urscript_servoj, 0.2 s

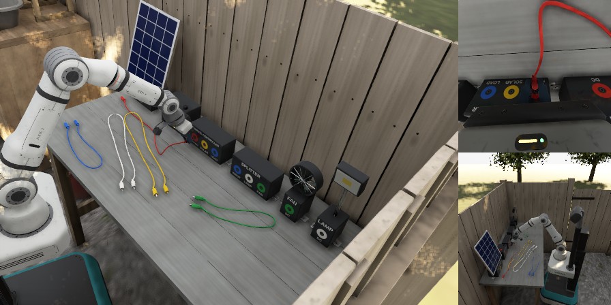R joints -7 27 102 0 26 -8, 678 78 53, 42 5 -91, -26 96 -7, 13. Torso joints 371. Base. Camera 166 -963 986, 43 63 -65, 87 -49 11
servoj([-0.1263, 0.4773, 1.7732, -0.0068, 0.4548, -0.1469])
rq_move(226)
set_torso([0.371])
set_base([0.000, 0.000, 0.0000])

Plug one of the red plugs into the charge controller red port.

servoj([-0.1294, 0.5007, 1.7327, -0.0137, 0.4696, -0.1354])
rq_move(254)
